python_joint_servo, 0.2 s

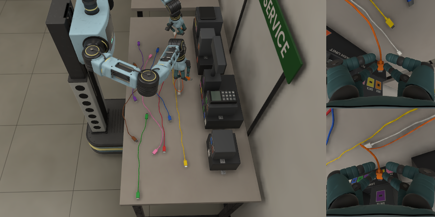R joints 88 36 -98 103 71 -83 6, 503 -133 110, 23 -12 -97, 44 90 -1, 17, tips 19 -17 109, 19 17 109, -19 10 128, -19 -17 131. L joints 91 47 -98 108 74 -88 19, 491 203 132, 18 18 -97, -72 69 -1, 17, tips 19 17 109, 19 -16 109, -19 -13 130, -19 14 130. Torso joints 743. Base. Camera 348 -1064 1270, 2 53 -85, 100 -3 1
right.servo_j([1.544, 0.627, -1.713, 1.802, 1.245, -1.450, 0.096])
right.gripper.move(0.017)
right.move_thumb(0.019, -0.017, 0.109)
right.move_index(0.019, 0.017, 0.109)
right.move_middle(-0.019, 0.010, 0.128)
right.move_ring(-0.019, -0.017, 0.131)
left.servo_j([1.593, 0.812, -1.702, 1.887, 1.298, -1.531, 0.329])
left.gripper.move(0.017)
left.move_thumb(0.019, 0.017, 0.109)
left.move_index(0.019, -0.016, 0.109)
left.move_middle(-0.019, -0.013, 0.130)
left.move_ring(-0.019, 0.014, 0.130)
torso.move(0.743)
base.move(0.000, 0.000, 0.000)

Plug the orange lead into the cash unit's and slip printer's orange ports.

right.servo_j([1.533, 0.405, -1.700, 1.704, 1.251, -1.441, 0.054])
right.gripper.move(0.018)
right.move_middle(-0.019, -0.003, 0.122)
right.move_ring(-0.019, -0.003, 0.125)
left.servo_j([1.627, 1.004, -1.707, 1.972, 1.296, -1.452, -0.077])
left.move_middle(-0.019, 0.000, 0.124)
left.move_ring(-0.019, 0.000, 0.124)
